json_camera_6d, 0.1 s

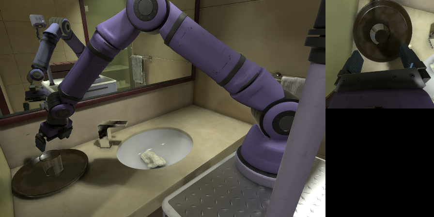R -430 123 709, -45 72 53, 43 -34 83, 94. Camera 1367, -1 -92 -38
{"arm": {"position": [-0.430, 0.123, 0.709], "rotation": [-0.780, -0.608, 0.152, 0.431, -0.345, 0.834], "gripper": 0.094}}

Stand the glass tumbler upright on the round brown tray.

{"arm": {"position": [-0.424, 0.117, 0.703], "rotation": [-0.782, -0.604, 0.152, 0.430, -0.347, 0.834], "gripper": 0.094}}
